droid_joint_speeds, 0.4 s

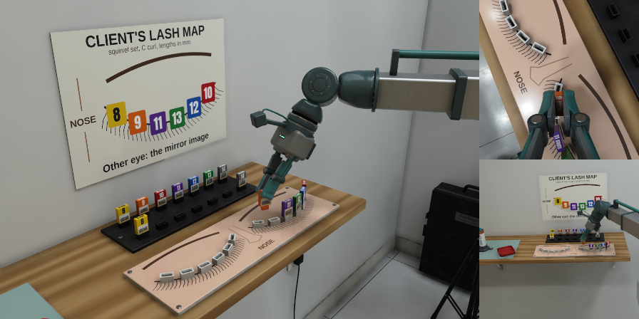R joints -28 90 130 112 21 -67 136, 713 438 79, 20 47 -86, 93 -38 0, 8. Torso joints 655. Camera 215 1049 461, 63 -68 -37, -73 -68 -1

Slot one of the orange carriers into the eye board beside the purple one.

[0.01, -0.03, -0.009, -0.009, 0.01, 0.02, -0.02, 1.00, 0.000]
